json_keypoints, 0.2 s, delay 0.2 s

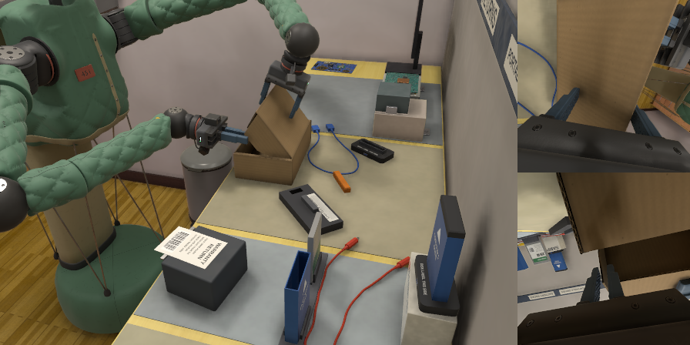R 777 -135 127, 99 9 -9, -9 100 0, 14. L 817 2 165, -34 -3 -94, -94 -8 34, 84. Base. Camera 1277 -1110 711, -36 76 -54, 91 41 -4
{"right": {"points": [657.9, -145.3, 137.2, 778.4, -151.5, 126.7, 775.4, -118.1, 126.7]}, "left": {"points": [857.1, 5.8, 278.0, 767.7, -1.8, 182.8, 865.7, 6.6, 147.4]}, "base": [0.0, 0.0, 0.000]}

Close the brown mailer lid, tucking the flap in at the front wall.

{"right": {"points": [600.6, -187.3, 147.2, 721.1, -193.5, 136.9, 718.2, -160.2, 136.8]}, "left": {"points": [853.0, 5.5, 277.1, 767.8, -2.1, 178.9, 863.7, 6.0, 147.3]}, "base": [0.0, 0.1, 0.001]}
